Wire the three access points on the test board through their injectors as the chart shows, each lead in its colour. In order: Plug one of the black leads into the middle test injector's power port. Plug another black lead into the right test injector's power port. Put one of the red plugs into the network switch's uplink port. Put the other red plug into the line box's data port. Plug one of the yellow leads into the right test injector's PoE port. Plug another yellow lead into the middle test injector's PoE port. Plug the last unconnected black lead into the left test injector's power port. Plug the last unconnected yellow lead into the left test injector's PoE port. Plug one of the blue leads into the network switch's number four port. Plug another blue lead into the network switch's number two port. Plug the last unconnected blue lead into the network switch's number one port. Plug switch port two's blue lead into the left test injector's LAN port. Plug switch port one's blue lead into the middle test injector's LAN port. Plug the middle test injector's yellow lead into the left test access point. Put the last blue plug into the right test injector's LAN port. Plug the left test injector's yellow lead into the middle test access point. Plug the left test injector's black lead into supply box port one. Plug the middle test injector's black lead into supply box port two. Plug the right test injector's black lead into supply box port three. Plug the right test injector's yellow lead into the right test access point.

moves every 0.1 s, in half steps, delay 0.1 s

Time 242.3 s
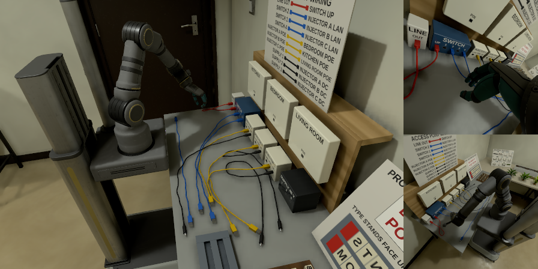C535 R486646526507599511584500446020t513523605i520556605m505555605e442549477

R407508523499440502500
R410510525501442503500
R415518521501442503500
R418528518502446501500
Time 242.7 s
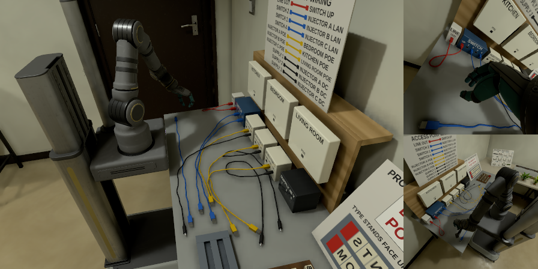C535 R469648531503599513598500481020t513523605i520556605m505555605e436546473

R431536512500452500500
R444538510500458500500
R461530503501470503500
R476520502501482503500
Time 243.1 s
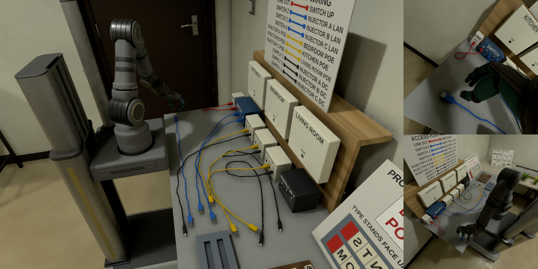C535 R457654533499599513599500511020t513523605i520556605m505555605e433546473

R489508499502492501500
hold
R501500498
hold
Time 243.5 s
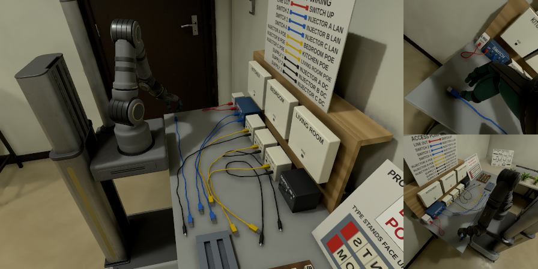C535 R454656534498599514599500516020t513523605i520556605m505555605e433546474

hold
R501504498t500499500i500502500m500502500
R501512498
R503530499i500501500e518514526
R503542499
R503548499
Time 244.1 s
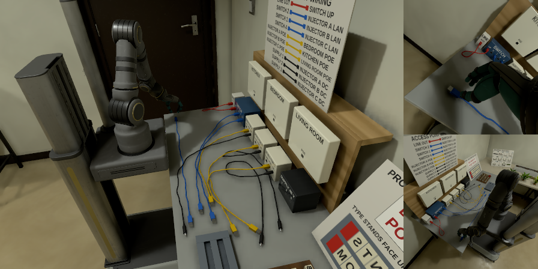C535 R454658534498599514599500517023t513522605i520557605m505557605e434547477

R501544498
R501538498500500500500
R501530498
R501520498
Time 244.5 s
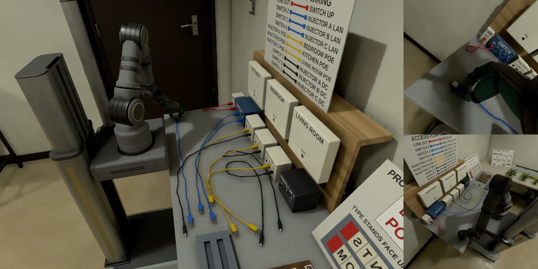C535 R454667534498599514599500516023t513522605i520557605m505557605e437552484

R501512498
hold
hold
hold
